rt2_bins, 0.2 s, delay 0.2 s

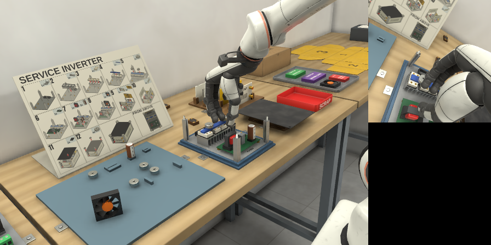R 526 -147 97, -1 2 -100, 95 -30 -1, 29, tips 21 41 176, 34 91 178, 8 91 177, -14 57 94, -31 56 84. Base. Camera 9 607 512, 60 -68 -42, -77 -63 -7

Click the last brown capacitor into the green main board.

0 144 146 129 126 128 114 201 128 128 128 128 128 128 128 128 128 128 128 128 128 128 128 128 128 128
